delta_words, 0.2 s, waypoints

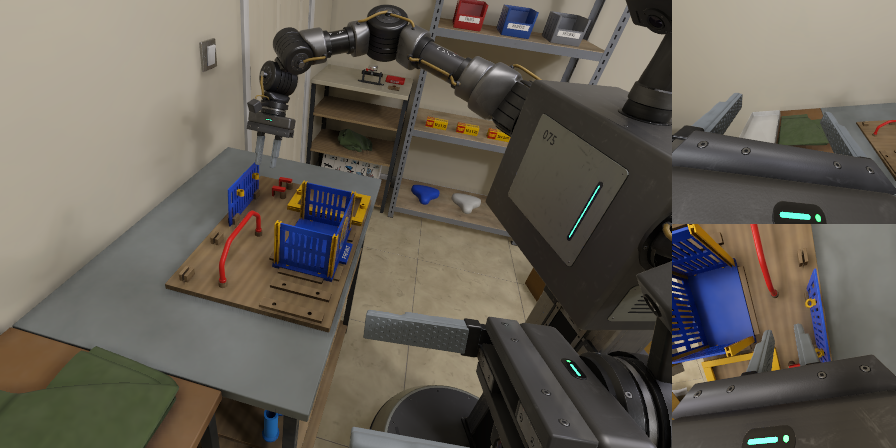R -134 468 907, -10 93 -35, -97 -1 24, 29. L 48 205 135, -98 7 16, 17 36 92, 110. Base. Camera 653, 6 58 81, 99 -11 0

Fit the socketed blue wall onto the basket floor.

R left 40 down 25 away 28 tipaway 2 L right 0 B500500500
